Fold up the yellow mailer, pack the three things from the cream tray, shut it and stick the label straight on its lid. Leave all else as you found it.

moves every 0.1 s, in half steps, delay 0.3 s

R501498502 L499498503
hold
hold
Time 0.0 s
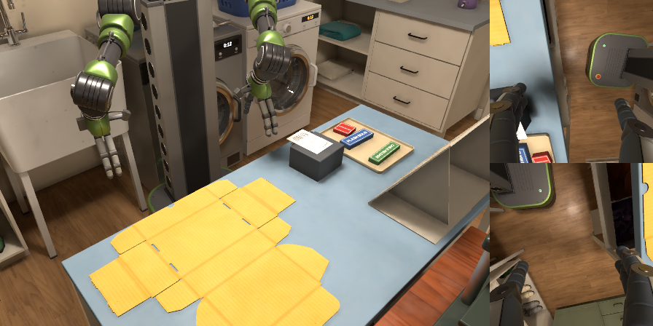C537 R404658473500600500550500413126t500425646i512574647m488574647e413578541 L508658521500600500450500587126t500575645i512426647m488426647e511575588

L501500502
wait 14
R501494504496502501500t500501500i500499500m500499500 L502494503497498499500t500499500i500501500m500501500
R508474504476514499500t500509500i500491500m500491500 L508472502482482498500t500491500i500509500m500509500
R521452503455530497500t500512500i500488500m500488500 L519448497465462494500t500488500i500512500m500512500
R564446496446542491500t500511500i500489500m500489500 L543444486465442494500t500489500i500511500m500511500
R608454486448548484500t500510499i500490499m500490499 L567456475476432499500t500489500i500511500m500511500
R639468475458552477500t500511500i500489500m500489500 L585470462488426503500t500489500i500511500m500511500
R653478466470556472500t500511500i500489500m500489500 L592478453493424507500t500489500i500511500m500511500
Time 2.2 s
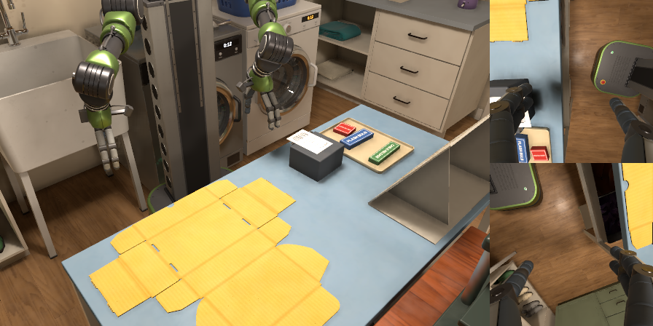C537 R406653472500599483540485409112t500435646i512563647m488563647e413579549 L511652520503599488438512578112t500565646i512436647m488436647e511577595

R655480462482560469500t500512500i500488500m500488500 L594480450496422508500t500489500i500511500m500511500
R656480464493564464500t500511497i500489496m500489496 L592480453499422510500t500489497i500511496m500511496
R653478466504566463500t500511492i500489491m500489491 L591476456502424513500t500489493i500511492m500511492
R648476469514568464500t500513486i500487485m500487485 L592476458503424515500t500488487i500513486m500513486
R642476468524568467500t500512487i500488488m500488488 L592476458505426518500t500488486i500512487m500512487
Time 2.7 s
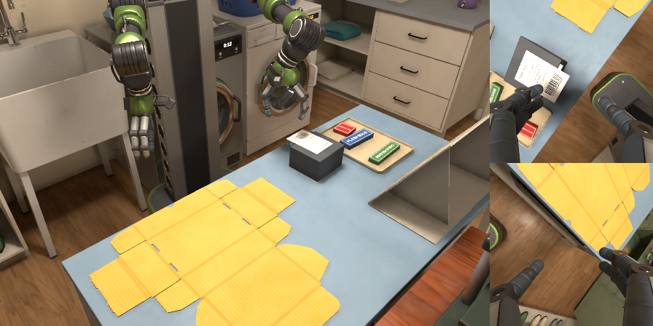C537 R437646466503590457494457410079t500451646i512547647m488547647e414580558 L530646510509598483406514530080t500549646i512452647m488452647e515578597

R635478468532566469500t500506495i500498498m500498498 L593476455507426522500t500491492i500507494m500507494
R626482466540564473500t500504498i500498499m500498499 L593478455509428525500t500496498i500502499m500502499
R618482467548560478500t500501498i500499498m500499498 L587480457512434526500t500499498i500501498m500501498
R609484468555556485500t500502497 L559484473509456518500t500498498i500502498m500502498
R592484472555550492500i500498498m500498498 L527490489504478509500
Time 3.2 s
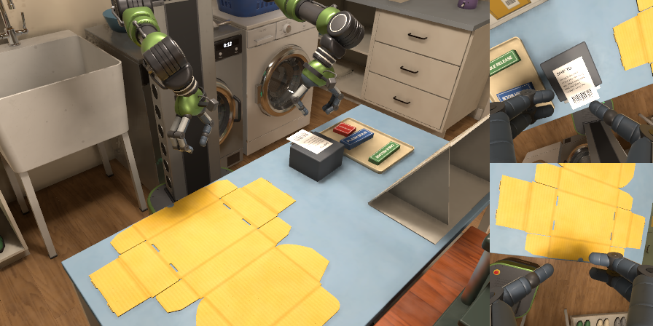C537 R472641458505596472436481425048t500468632i512533634m488533634e423577539 L553641499500600493406498467045t500532631i512469633m488469633e527572584

R558486483541532497500t500504498i500497498m500497498 L503496501t500497498i500504499m500504499
R526490495521516498500t500509497i500493498m500493498 Lt500493497i500508498m500508498
Rt500502499i500498499m500498499 Lt500499500i500501500m500501500
Rt500498501i500501501m500501501 Li500498501m500498501
Lt500503502
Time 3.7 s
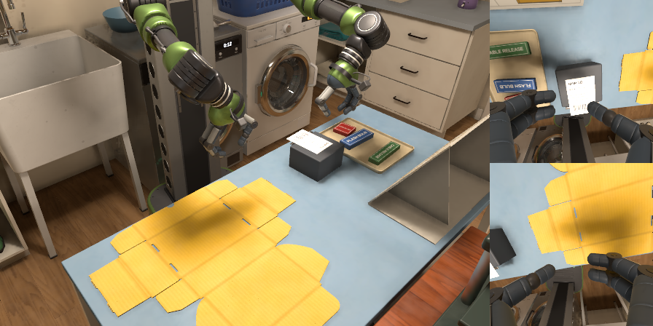C537 R490639453506600503415507448040t500471629i512528630m488528630e433567520 L560639496493600496415492448039t500529629i512473630m488473630e533568579

hold
Li500499500m500499500
B501498501
R499498503 L499498503 B503492502
B506483504
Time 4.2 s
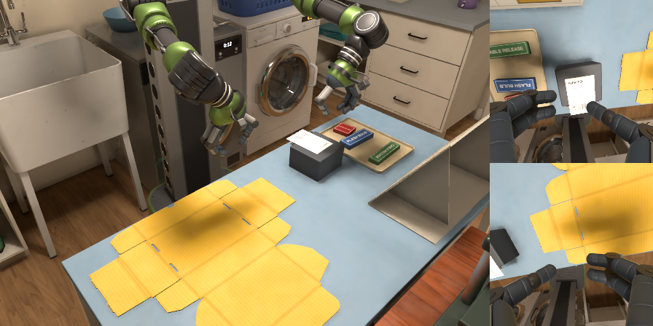C537 R490639453507600504415508449040t500471629i512528631m488528631e434566518 L560639496493600496415492448039t500529629i512472631m488472631e533568579

B510474507
B513465509
B516457511
B519451513
B521446514
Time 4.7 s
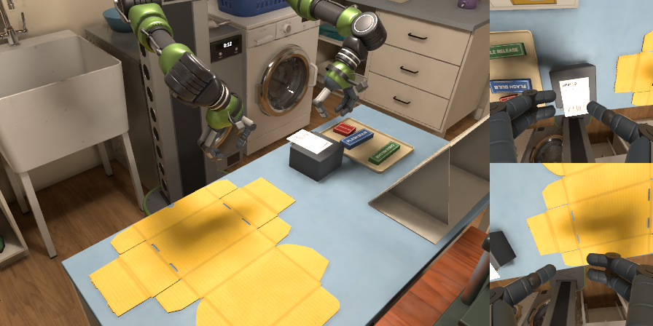C537 R488638448506600504415507447040t500471629i512528631m488528631e431566513 L557639491493600495416491447040t500529630i512472631m488472631e529568575

B523442515
B524439516
B525437517
B525436517
B524436517
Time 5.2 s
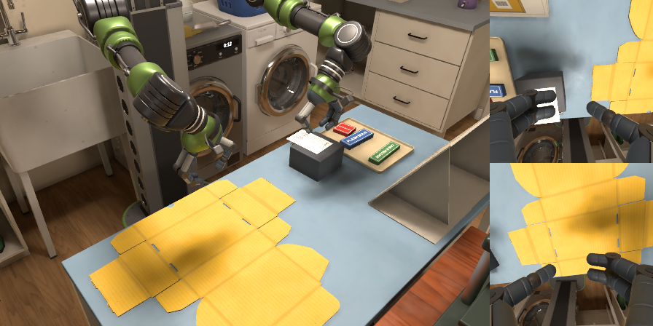C537 R476639425506600504418508443040t500471629i512528631m488528631e417566489 L543639472493600495418492443040t500529630i512472631m488472631e512568556

B523438516
B522441515
B521446514
B519452513
B516459511
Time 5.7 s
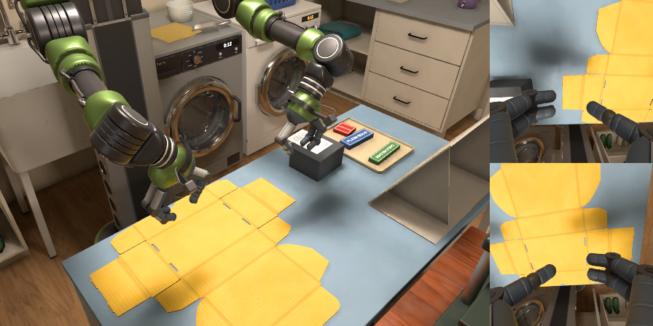C537 R465639398506600505422508438040t500471629i512528631m488528631e402566458 L528639449494600495422492438040t500529630i512472631m488472631e493568531

B513466509
B510474507
B507482505
B503492502
hold
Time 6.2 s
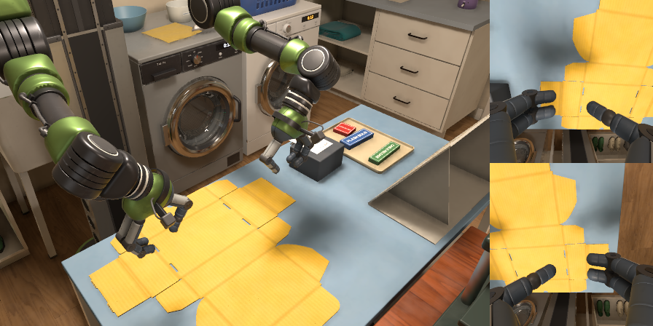C537 R458639379506600506425508435040t500471629i512528631m488528631e392567436 L520639433494600495425492434040t500529630i512472631m488472631e479569512

hold
hold
hold
hold
hold
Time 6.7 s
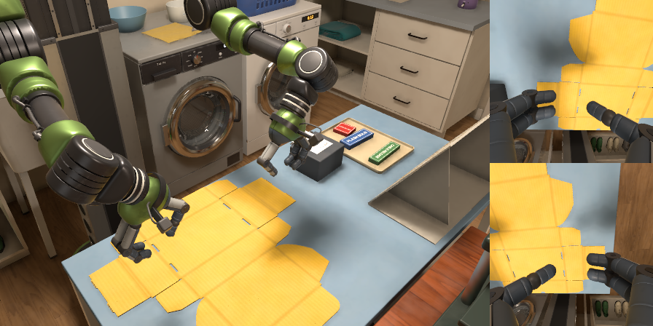C537 R458639378506600505425508434040t500471629i512528631m488528631e391567431 L519639432494600494425492434040t500529630i512472631m488472631e477569509

hold
hold
hold
hold
hold
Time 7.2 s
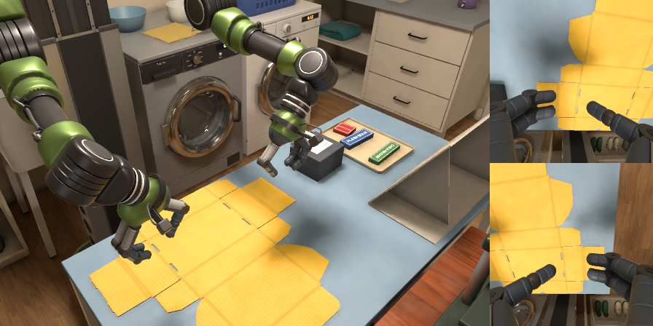C537 R457639377506600505425508434040t500471629i512528631m488528631e391566431 L519639431494600495425492434040t500529630i512472631m488472631e477568508

hold
R498502501 L498502501
R498514501e504512495 L498512501e502512496
R498528501e502528496 L498528501e502528496
R499542503e502542496 L499544503e502544496
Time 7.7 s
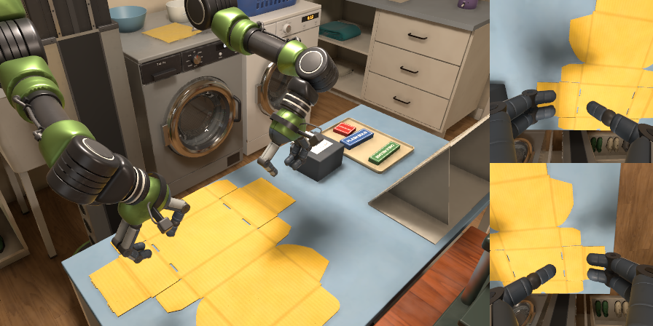C537 R458639377506600505425508434040t500471629i512528631m488528631e391566431 L519639431494600495425492434040t500529630i512472631m488472631e477568508

R499554503e504546495 L499556503e504546495
R499560503e506546494 L498560501e506546494
R498556501e504546495 L498556501e504546495
R498548501e504546495 L498548501e502548496
R498546501e502546496 L497546502e503548498
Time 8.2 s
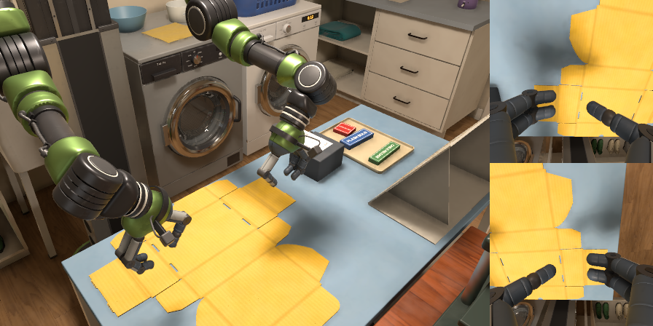C537 R458648377506600505425508434040t500471629i512528631m488528631e391573431 L519648431494600495425492434040t500529630i512472631m488472631e477575508

R498548501e502546496 L498548504e502548496
R498548501e502546496 L499548503e502548496
R498550501e504548495 L499550503e504548495
R498550501e502548496 L498550501e504548495
R498548501e502548496 L498548501e502548496
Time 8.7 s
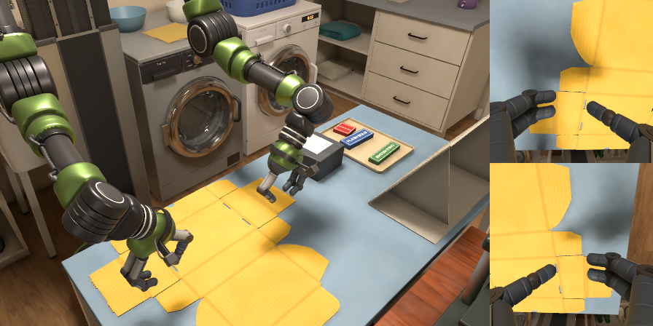C537 R458660377506600505425508434040t500471629i512528631m488528631e391584431 L519660431494600495425492434040t500529630i512472631m488472631e477586508

R499546503e502548496 L498546501e502548496
R499544503e502548496 L498544501e502548496
R499540503e502548499 L498540501e502548499
R498528501e502540499 L498528501e502540499
hold
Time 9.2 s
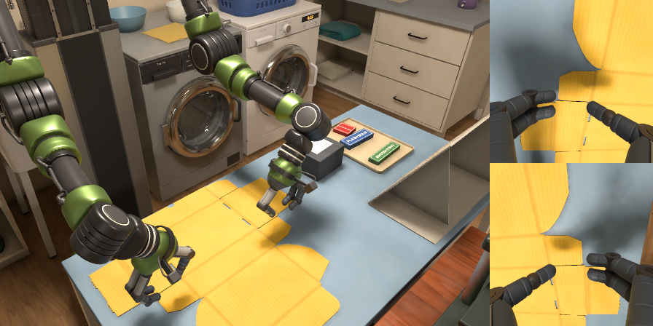C537 R458671377506600505425508434040t500471629i512528631m488528631e391596431 L519671431494600495425492434040t500529630i512472631m488472631e477598508

hold
hold
hold
hold
hold
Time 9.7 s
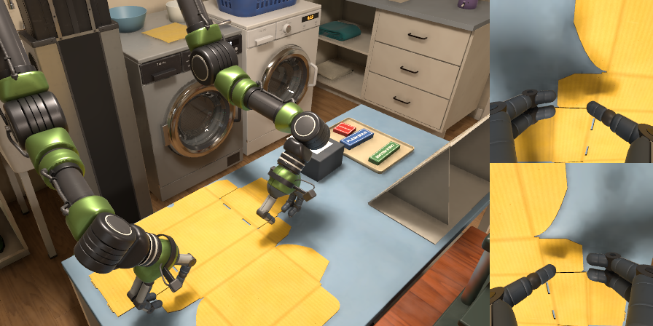C537 R458676377506600505425508434040t500471629i512528631m488528631e391603431 L519676431494600495425492434040t500529630i512472631m488472631e477606509

R499502503 L499502503
R498504504 L499506503
R498508504 L499508503
R498508504 L499508503
R498508504 L499508503
R498508504 L499508503
R499510506 L499508503
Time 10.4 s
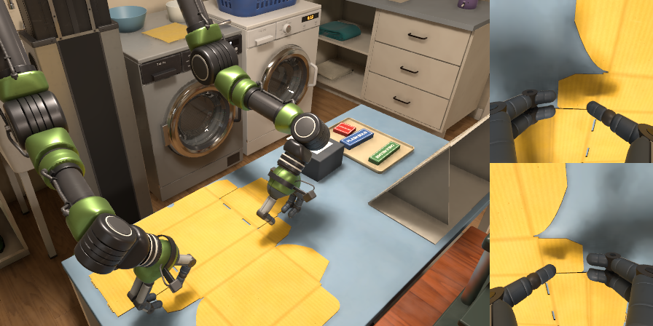C537 R457677377506600505425508434040t500471629i512528631m488528631e391603431 L519677431494600495425492434040t500529630i512472631m488472631e477605508

R499510506 L499510503
R499510503 L499510503
R498510501 L499510503
R498510501 L498510501
R498510501 L498512501
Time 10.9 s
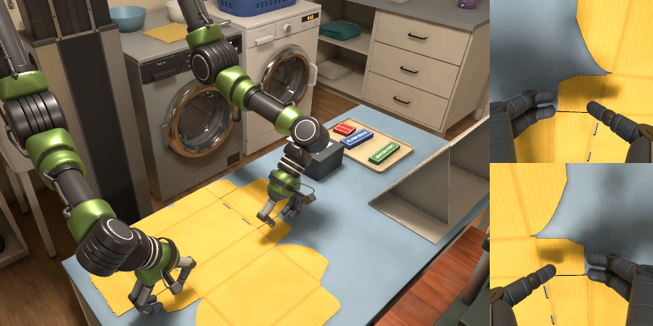C537 R457679378506600505425508434040t500471629i512528631m488528631e391603431 L519679432494600495425492434040t500529630i512472631m488472631e478605508

R499512503 L498512501500502500500
R499512503 L498512501
R499510503 L499512503
R498498501 L498498501
hold
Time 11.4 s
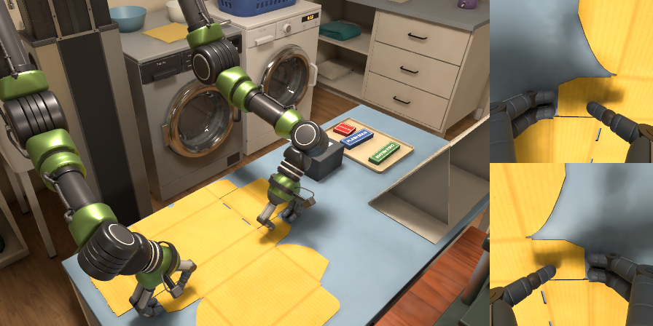C537 R457682378506600505425508434040t500471629i512528631m488528631e391603431 L519682432494600495425492434040t500529630i512472631m488472631e478604507

hold
hold
hold
Lt500501500
hold
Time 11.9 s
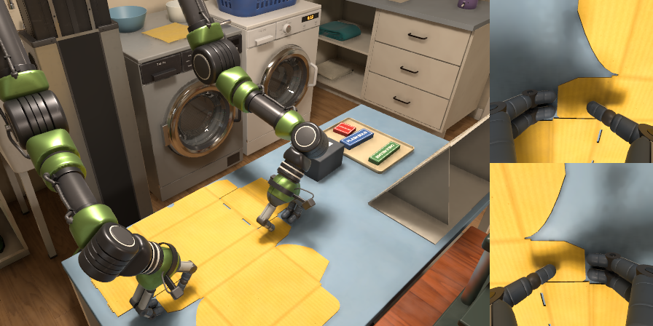C537 R457682378506600505425508434040t500471629i512528631m488528631e392603430 L519682432494600495425492435040t500529629i512472631m488472631e479604507

R502498506 L494498499
R509498513 L488498496
R510494515 L487492494
R508484512 L491484497t500499500
R504474509504502495500 L492474498495500503500
R504464507510502486500i500497499m500497499 L492464498489500512500
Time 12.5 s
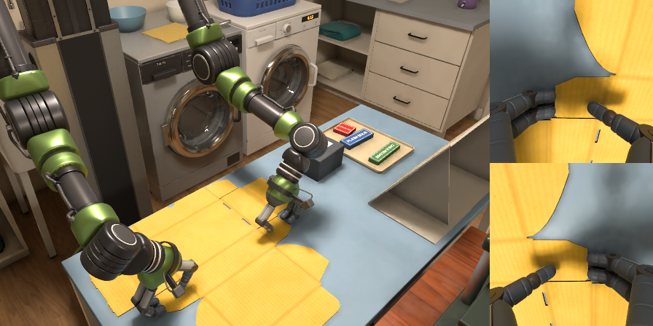C537 R458682379506600505425508434041t500471629i512529631m488529631e392603431 L518682431494600495425492435041t500530629i512471631m488472631e478604507

R506456508519500478500 L489456495481500522500i500504499m500504499
R511450512526500471500i500495498m500495498 L484450491476500528500
R518446517528500467500i500494498m500494498 L478448486472500533500i500506498m500506498
R524450522530500466500i500493498m500493498 L472450480470500534500
R529458529532498465500i500493498 L466458474471500536500i500507498m500507498
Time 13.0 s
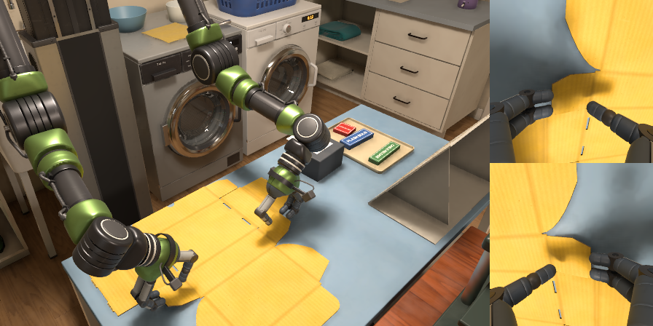C537 R459675381514598512426519436044t500471629i512532632m488532632e390604432 L517675430486598487426481435043t500529629i512468632m488468631e478605509

R534468533532498465500i500493499m500493499 L462470472471500536500i500506499m500506499
R538480535526500471500i500496501m500496501 L460482469475500531500i500504501m500504501
R539490537519500478500 L459490467481500522500i500501502
R539504537508500490500i500502503m500502503 L456504467491500511500i500498503m500498503
R539518537500500500500t500501500i500502503m500502503 L459520467500500500500t500499500i500498503m500499503
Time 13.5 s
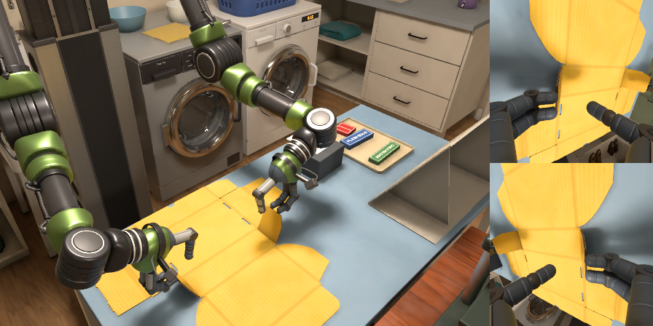C537 R465665386538586533435550443036t500471629i512524628m488524628e388602428 L510664425463587467435450443036t500529629i512476628m488476628e481605510

R534528533494500506500i500501502m500501502 L463530469506500494500t500498500i500499502
R528528527493500507500t500504499i500498500m500498500 L470528477506500491500t500496499i500502500m500502500
R520528523493500507500 L474528483506500491500
R519528521493500507500t500504499i500497500m500497500 L477528487506500491500t500496498i500503499m500502499
R516530516493500507500t500503499i500497499m500497499 L479530487506500491500t500496498i500503499m500503499
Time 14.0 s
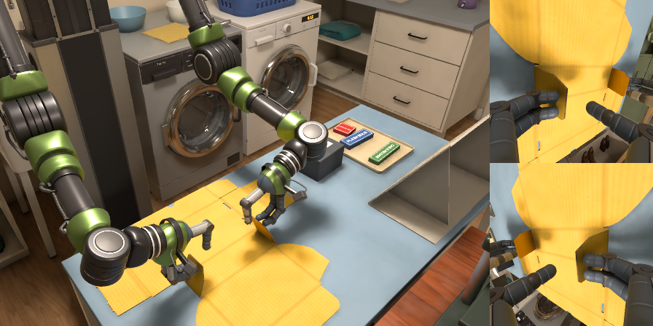C537 R474667393541584536437554445035t500472629i512523630m488523630e391602430 L502667417459584464437446444034t500528629i512476630m488477630e479604508

R514532514494500506500t500504499i500497499m500497499 L485532488506500494500i500504500
R511534512494500506500t500504499i500497499m500497499 L487534492504500495500t500497500i500503500m500503500
R508536509496502505500t500504499i500497500m500497500 L490536492504500495500t500497500i500503500m500503500
R504528507t500504499i500496500m500496500 L492530498t500496499i500503499m500504499
R501516504498500501500t500504499i500496500m500496500 Lt500495498i500504499m500504499
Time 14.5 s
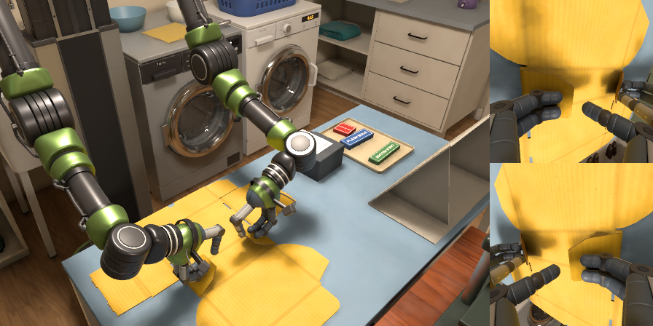C537 R478674397536588532434548442025t500477628i512519629m488519629e394602431 L498674414464588469434453442025t500522627i512481629m488480629e477604505

Rt500504498i500496499m500496499 Li500504499m500504499
Rt500504498i500496499m500496499 L496506501t500496499i500504500m500504500
Rt500504499i500496499m500496499 Lt500496500i500504500m500504500
R501504504t500504500i500496500m500496500 Lt500496500i500504500m500504500
R496488501498500504500t500501500i500499500m500499500 L501488504504500495500t500499500i500501500m500501500
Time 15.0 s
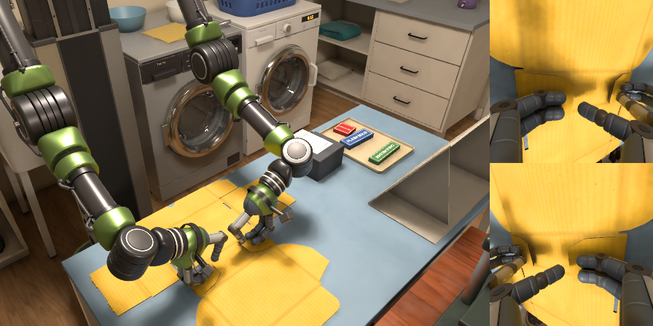C537 R479678397534589529433545441014t500483626i512514628m488515628e397600430 L497678413467589470433455441014t500516626i512485628m488485628e478602502

R488462493491500511500t500493502i500507502m500507502 L507464510509500489500t500507502i500493502m500493502
R478442486483500518500t500486504i500513503m500514503 L518442519517500482500t500514504i500487503m500486503
R470432479480500521500t500486504i500514503m500515503 L525432527519500478500t500515504i500487503m500485503
R465434476481500522500i500511501 L529432533519500478500t500510502i500488501
R462436472483500521500 L532436534517500482500i500493500
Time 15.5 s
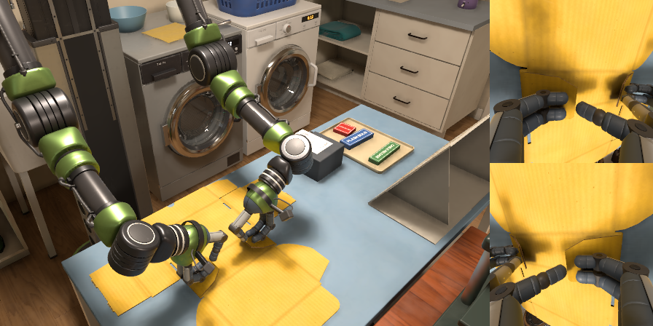C537 R478675396530592526431540440014t500483626i512514628m488515628e395602432 L499676414471592474431461439014t500517627i512486629m488485629e476604504

R448454487485500517500t500498500i500503500 L522454550515500483500m500498500
R422482513488500515500 L499484578513500487500i500499500
R400508538490500514500 L476508605511500488500
R390516551489500512500 L464516615511500488500
R392522558492500510500 L459522616509500489500
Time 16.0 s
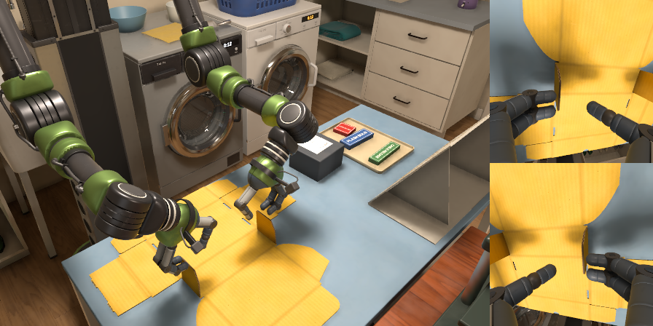C537 R468663391516598513426520436039t500471630i512527630m488527631e391606437 L505663423485598487426480435040t500529630i512472631m488472631e473607508

R397528561494500506500 L456528611507500493500
R402534563496500505500 L453534606
R406536565498500504500 L451536603503500498500
R407538566 L448538602
R406538568499500503500 L446538603503500498500
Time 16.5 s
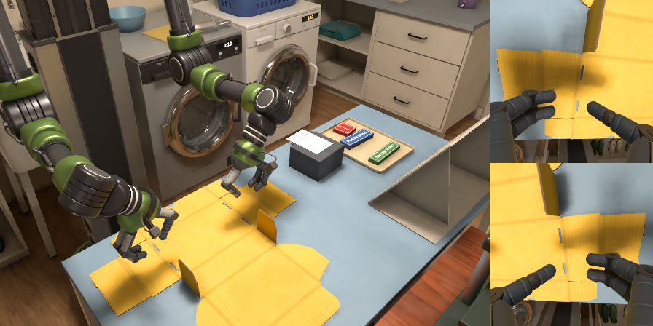C537 R445667402509599506425511435040t500471629i512527630m488527631e375614453 L497667448493600493425490434040t500529630i512472631m488472631e459615527

R423544558 L456544585
R452550537499500503500 L471550553
R479544516 L488544522
L497526507
hold
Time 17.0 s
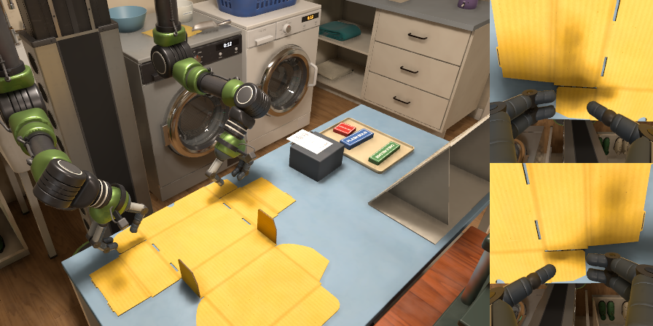C537 R424678417507600505425509435040t500471629i512527630m488527631e360617474 L485678470494600494425492434040t500529630i512472631m488472631e442617546

hold
hold
hold
R498500501
R498502501 L500502500
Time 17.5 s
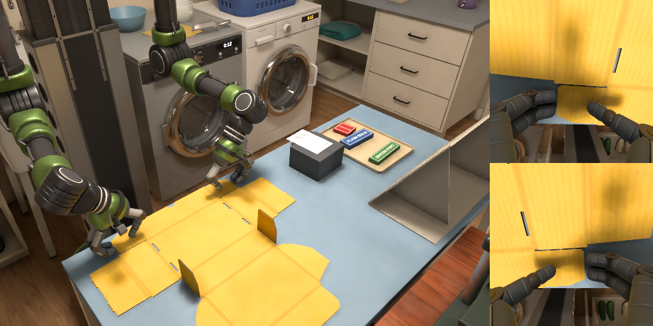C537 R424681417506600506425508435040t500471629i512527630m488527631e360617474 L485681471494600495425492434040t500529630i512472631m488472631e442617546

R499506503 L499506503
R499508506 L497508502
R505506511 L492506498
R509500513 L486500493
R511490512 L488490493
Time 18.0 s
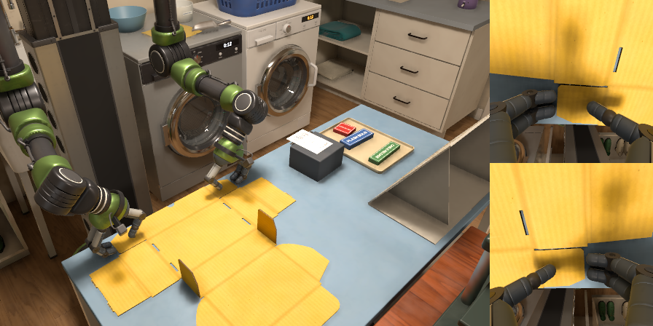C537 R424682417506600506425508435040t500471629i512527630m488527631e359617474 L485682471494600495425492434040t500529630i512472631m488472631e442617546

R507480507501500497500 L491480497498502501500
R506470506508500490500m500498499 L493470497491502508500m500503499
R504462507515500483500 L492462496485500517500i500504499
R509452511521500474500i500496499m500496498 L487454492477500527500m500505499
R516448516527500468500i500495498m500494498 L482448488473500532500i500506498
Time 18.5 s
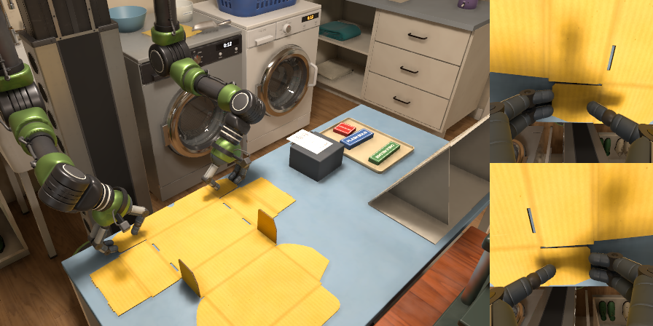C537 R425680419507600506425509435043t500471629i512531632m488531632e359617474 L483680470494600495425492434043t500529630i512469631m488469631e441617547

R522448522530500466500i500493498m500493498 L476448482470500534500i500507498m500507498
R527454526532500465500i500492498m500491498 L470454477470500534500i500509498m500509498
R532464529532500465500i500491499 L465464473468500535500m500509498
R535474534530500466500m500493500 L463474469470500534500i500507500m500507500
R539486537524500475500 L459486467477502527500
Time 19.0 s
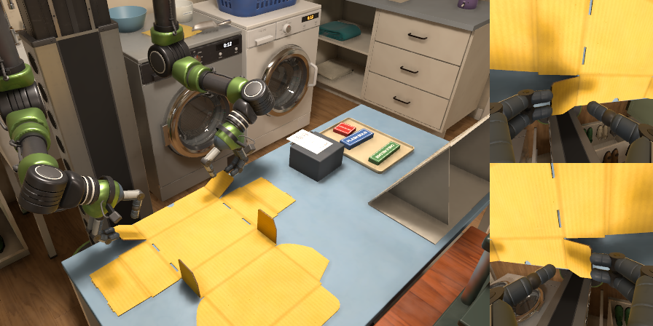C537 R428669421527594522429535439044t500471629i512531630m488532630e360617474 L481669467474594477429466438043t500529630i512469630m488469630e441617546

R539496537513500484500i500500502m500500502 L458496466487502516500i500500503m500500503
R539512537504500495500i500503503m500503503 L458512466496500505500i500497503m500497503
R538526535496500505500i500503503m500503503 L460526469502500496500i500497503m500497503
R532530529493500507500t500503499i500499501m500499501 L466530474507500493500t500497500i500498502m500498501
R524528525493500507500t500504499i500497500 L474528479506500491500t500495500i500500501m500501501
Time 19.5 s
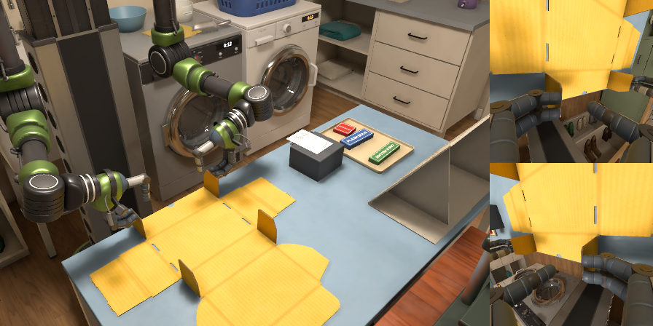C537 R437664429543582537438557446035t500471629i512523629m488523629e360617474 L471664459458583463438444446034t500529630i512478630m488477630e442617546

R519528521493500507500t500504499 L479528483506500491500t500495500
R517530518493500507500t500504499i500497500m500497500 L480530484506500491500t500498499i500503499m500503499
R514532514494500506500t500504499i500497499m500497499 L482532488506500494500t500493496i500508497m500507497
R513534513496500505500t500504499i500497499m500496499 L486534490504498495500t500491495i500509497m500508497
R511536509496500505500t500504499i500497499m500496499 L488536493504498495500t500487493i500511496m500510496
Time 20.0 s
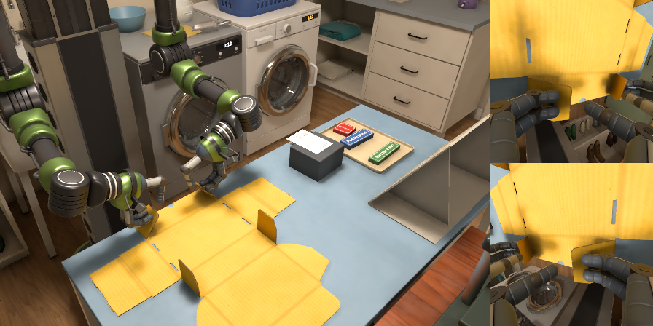C537 R443670434538586533435550443030t500475628i512521630m488522630e359617474 L466671454462587467435450443030t500525629i512477631m488477631e442617546

R507534507495500503500t500504499i500496500m500496500 L491534494t500488494i500510496m500510496
R503524505t500504499i500496500m500496500 L493524497t500491496i500509497m500509497
Rt500504499i500496500m500496500 Lt500495500i500505500m500506500
Rt500505498i500496499m500496499 Lt500509508i500491506m500491506
Rt500505498i500496499m500496499 Li500488508m500488508
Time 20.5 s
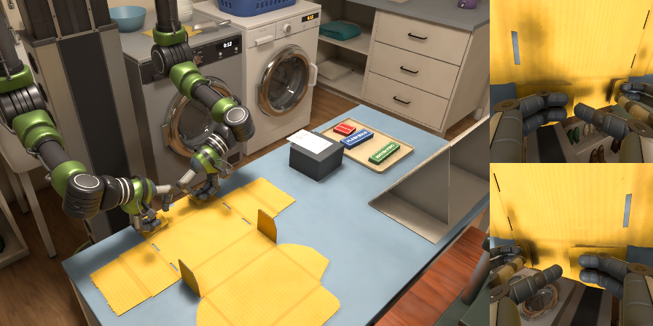C537 R445678436535589530433546442019t500480627i512516629m488516629e360617473 L463678452466589470433454441003t500510622i512490626m488489626e443617546

Rt500504499i500496499m500496499 L498504501500500500500i500486507m500486507
R499498503500500500500 L502500506502500499500t500506502i500484505m500484505
R493476497496500508500t500497501i500503501m500503501 L509480511507500493500t500512501i500475503m500475503
R486452490488500515500t500489504i500512503m500511503 L517456518514500486500i500476502m500475502
R475436481483500521500t500485504i500513503m500516503 L523438523517500479500t500508500i500482499m500487499
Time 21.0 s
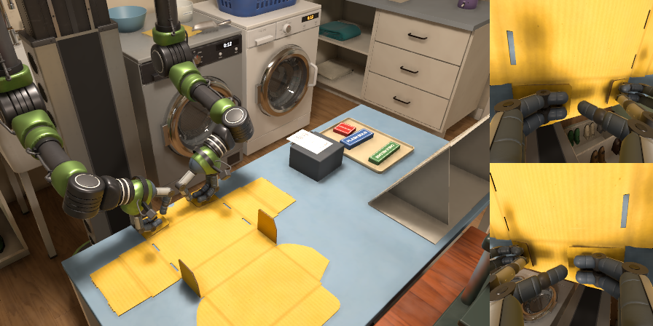C537 R445679436534589529433545441008t500487625i512511628m488512627e360617473 L463678451467589470433455441014t500517629i512486630m488487630e443617546

R467434476479500523500t500487503i500514502m500514502 L529434529519500478500m500502498
R462436472481500522500m500508501 L531436532517500479500i500503498m500508498
R461442463483500518500 L543442532517500482500i500510499
R462462432488500515500 L574462528514500486500i500511499
R462486400489500512500 L606484523511500488500m500502500
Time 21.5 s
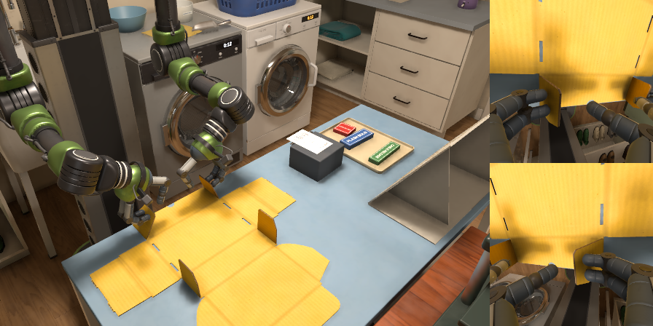C537 R440668432522596519428529437036t500473629i512524630m488526630e358617475 L468668456479596481428471437049t500529629i512460632m488466631e442617548

R461502377491500511500 L627500521509500489500i500504500
R461510372491500511500 L631510521509500489500
R463522376492500510500 L629524517509500492500
R466538381494500509500 L624538516507500493500
R472558389494500506500 L614556513506500494500
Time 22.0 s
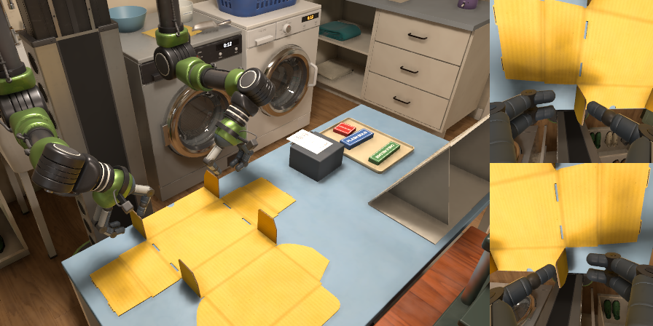C537 R432663413512599510425515435040t500471629i512528631m488527631e363617469 L489663462489599490426485435040t500529629i512471631m488472631e446617542

R476570403494500506500 L599570508504500492500
R485572438 L565572504
R492562469 L531564503
R496540493 L508540504
hold
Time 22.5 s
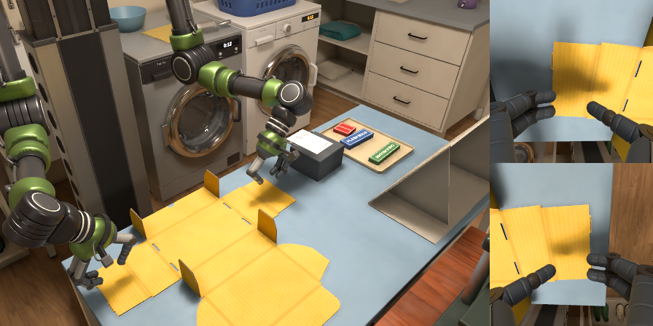C537 R425676386506600506425509435040t500471629i512528631m488528631e372614449 L516676465494600495425492434040t500529629i512472631m488472631e463615530

hold
hold
hold
R502504499 L502504499
R504508499 L501508497
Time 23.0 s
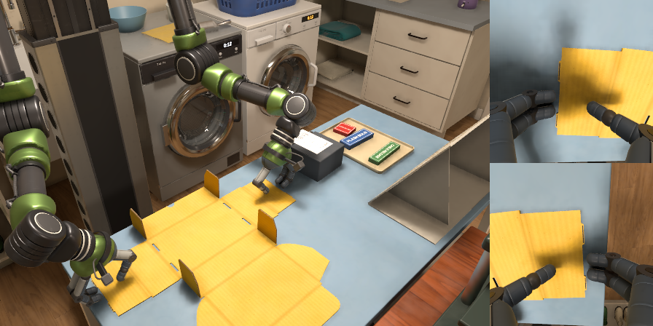C537 R424681385506600505425508435040t500471629i512528631m488528631e372614448 L517681466495600495425493434040t500529629i512472631m488472631e463615530

R508508504 L494508494
R511502509 L487502492
R509490511 L487490492
R508480509 L492478496
R507468507 L492470496
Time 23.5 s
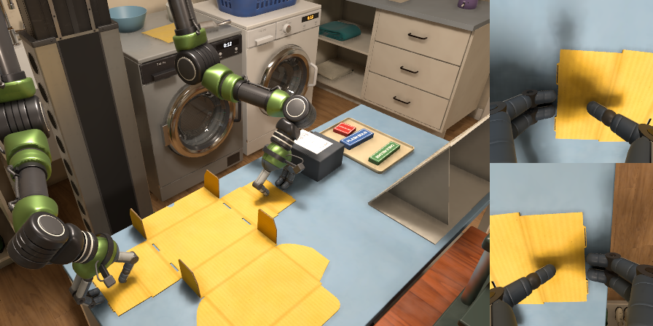C537 R426682385506600505425508435040t500471629i512528631m488528631e372614448 L517682464495600495425493434040t500529629i512472631m488472631e464615529

R508462509 L491462494i500502499
R511456512502500496500i500497499m500497499 L486458490498500504500m500503499
R514456517504500495500 L481454486496502505500i500504499m500504499
R519456521508500490500i500495499m500495498 L476456482492502510500i500505498m500505498
R524460525509498489500i500494498m500494498 L472458480491500511500i500506498m500507498
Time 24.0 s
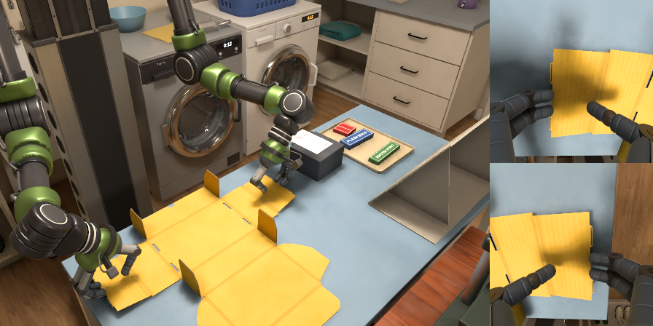C537 R428677386506600505425508435043t500471629i512531631m488531632e373614449 L515677463495600495425493434043t500529629i512469632m488469631e463615529

R528466527509498489500i500493498m500493498 L469464475491500511500i500507498
R532472529509500489500m500493498 L465472473491500511500i500507498m500507499
R532480529509500492500i500493499m500493499 L465480473i500507499m500507499
R529488529507500493500 L469490475496500508500m500506500
R522496522i500497501 L476496482496500505500
